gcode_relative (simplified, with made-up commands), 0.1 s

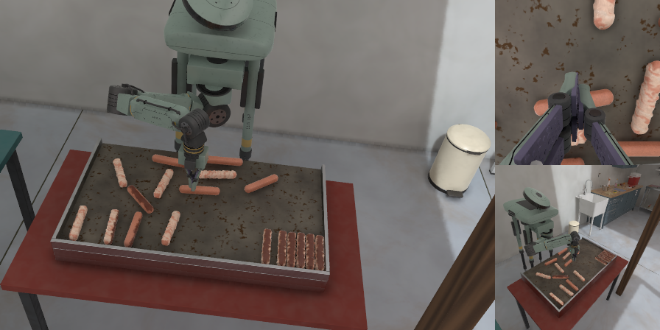R 618 -13 102, 0 0 -100, -12 -99 0, 0. Base. Camera 1789 153 1284, -74 0 -68, -8 99 9

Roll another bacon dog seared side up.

G91 G1 X-12.2 Y-20.4 Z-0.4 A-0.2 B-0.3 C-0.8 S0.3
